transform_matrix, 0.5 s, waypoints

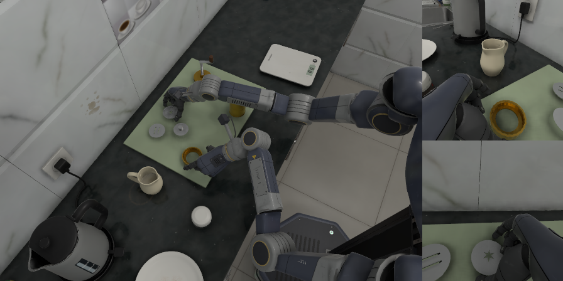R 734 -276 925, 31 35 -88, 77 -64 1, 46, tips 15 5 124, 15 88 125, 6 43 75, -10 40 66, -21 39 60. L 572 -98 956, 53 -31 -79, -50 -86 0, 62, tips 15 6 124, 15 -100 125, 6 -43 72, -10 -40 62, -21 -39 57. Base. Camera 379 317 1881, 16 -46 -87, -96 -27 -3
right matrix: 0.564 0.765 0.310 0.734 0.681 -0.644 0.349 -0.276 0.467 0.015 -0.884 0.925; gripper: 0.046; thumb: 0.015 0.005 0.124; index: 0.015 0.088 0.125; middle: 0.006 0.043 0.075; ring: -0.010 0.040 0.066; little: -0.021 0.039 0.060
left matrix: 0.679 -0.504 0.534 0.572 -0.394 -0.864 -0.314 -0.098 0.619 0.002 -0.785 0.956; gripper: 0.062; thumb: 0.015 0.006 0.124; index: 0.015 -0.100 0.125; middle: 0.006 -0.043 0.072; ring: -0.010 -0.040 0.062; little: -0.021 -0.039 0.057
base: 0.000 0.000 0.000

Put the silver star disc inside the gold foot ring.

right matrix: 0.565 0.764 0.312 0.734 0.681 -0.645 0.347 -0.275 0.466 0.016 -0.885 0.923; gripper: 0.036; thumb: 0.015 0.014 0.124; index: 0.015 0.080 0.125
left matrix: 0.682 -0.503 0.531 0.569 -0.395 -0.864 -0.312 -0.096 0.616 0.003 -0.788 0.960; thumb: 0.015 0.007 0.124; index: 0.015 -0.099 0.125; middle: 0.006 -0.044 0.074; ring: -0.010 -0.040 0.066; little: -0.021 -0.039 0.059
